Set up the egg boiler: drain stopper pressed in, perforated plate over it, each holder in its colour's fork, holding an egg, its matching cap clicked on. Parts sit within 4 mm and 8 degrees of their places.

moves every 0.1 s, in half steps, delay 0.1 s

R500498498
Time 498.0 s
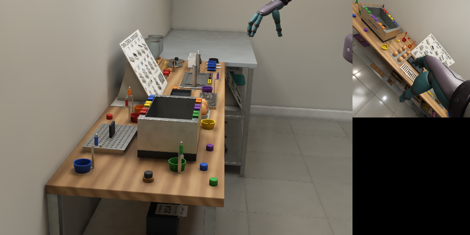C519 R591568707500600500401500483096t515488623i521606624m504606625r487607622l472604602e646464651

B503502498
B511508492
B522516483
B533524475
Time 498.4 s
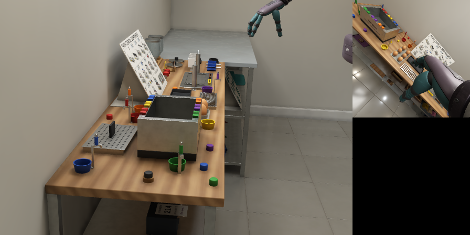C519 R591568706500600500401500485096t515488623i521606624m504606625r487607622l472604602e645463650

B541530469
R497500496 B548534465
B552536462
B553536461
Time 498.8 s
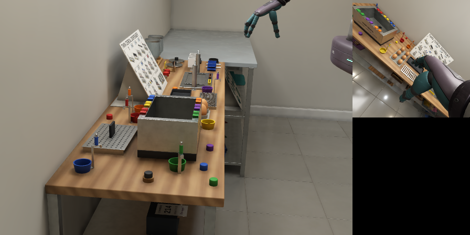C519 R584568696500600500400500496096t515488623i521606624m504606625r487607622l472604602e632463634

B551535461
B547533464
B541529469
B532523476
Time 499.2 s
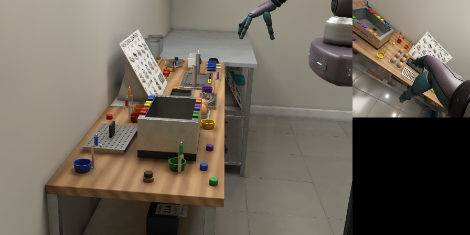C519 R577568688500600500400500506096t515488623i521606624m504606625r487607622l472604602e618464621

B522516483
B511508491
hold
hold
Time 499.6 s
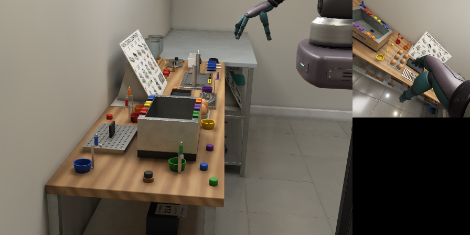C519 R575568685500600500400500510096t515488623i521606624m504606625r487607622l472604602e614464617

hold
hold
hold
hold
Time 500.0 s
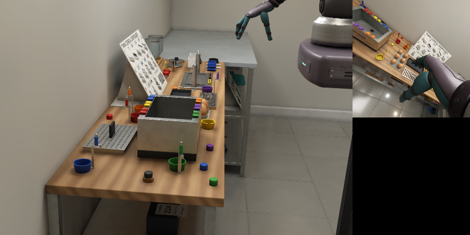C519 R576568686500600500400500510096t515488623i521606624m504606625r487607622l472604602e614464618

hold
hold
hold
Ri501500500r500489501l500498501
Ri502500500m501500500r500458494l502476507
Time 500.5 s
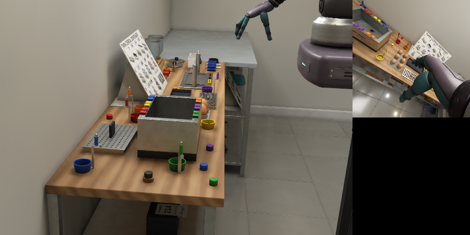C519 R576568686500600500400500510096t515488623i521606624m504606625r487604622l472604603e614464617

Ri502500500m502500500r502437467l506446496
Rm502500500r503450448l507439468
Rl505462455
Rl501489465
